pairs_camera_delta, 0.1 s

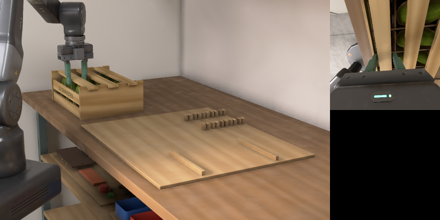R -300 -102 1868, 0 96 27, 87 -13 47, 44. Camera 505, 1 -96 -27

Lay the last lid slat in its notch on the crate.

position x=+0 y=-20 z=-6 rotation rx=+0.1 ry=+0.0 rz=+0.0 grip=+6
